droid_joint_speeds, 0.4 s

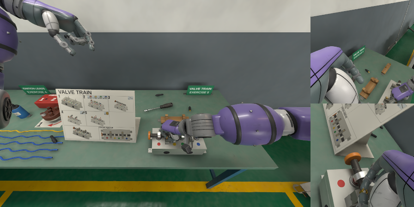R joints 93 50 -110 126 37 -42 51, 377 -60 108, 2 3 -100, 68 73 3, 0, tips 17 36 105, 19 56 107, 7 45 63, -10 43 56. L joints 90 41 -20 73 102 -111 13, 462 223 488, -41 -49 -77, -77 64 0, 25, tips 15 -19 125, 15 -75 125, 6 -43 74, -10 -40 66. Torso joints 514. Base. Head 0 42. Camera 116 0 576, 74 0 -67, 0 -100 0

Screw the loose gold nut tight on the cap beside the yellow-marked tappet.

[-0.50, -0.49, 0.40, 0.16, -0.53, -1.81, 1.69, 1.00, 0.000, 0.000, 0.000, 0.000, 0.000, 0.000, 0.000, 0.000, 0.000, 0.000, 0.000, 0.000, 0.00, 0.00, 0.00, 0.00, 0.00, 0.00, 0.00, 0.74, 0.000, 0.000, 0.000, 0.000, 0.000, 0.000, 0.000, 0.000, 0.000, 0.000, 0.000, 0.000, 0.001, 0.000, 0.000, 0.000, 0.00, 0.00]
